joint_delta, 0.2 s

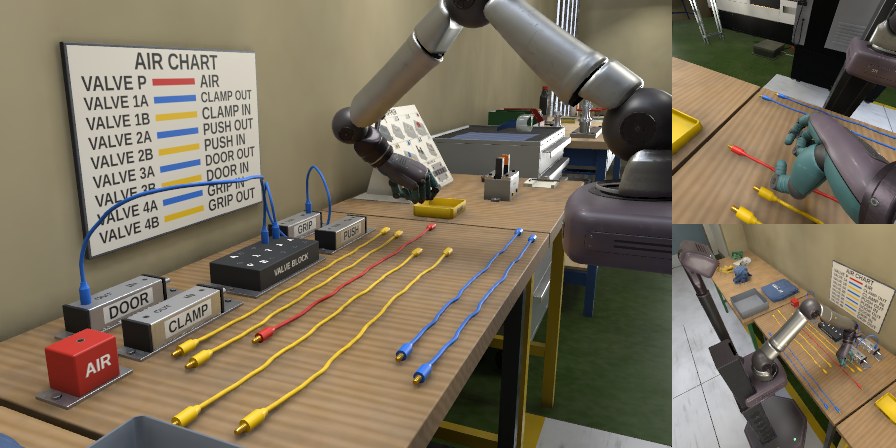R joints 6 53 -2 77 -29 85 -171, 502 -193 93, 5 -48 -87, -100 -9 -1, 14, tips 17 26 106, 17 68 108, 6 43 74, -10 40 66, -22 39 59. Torso joints 718. Base. Camera 46 1049 366, 46 -86 -24, -89 -47 -2

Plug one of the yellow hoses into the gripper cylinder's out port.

R500502500497500502499501t500499500i500500500m500500500r500500500l500500500 B520507500
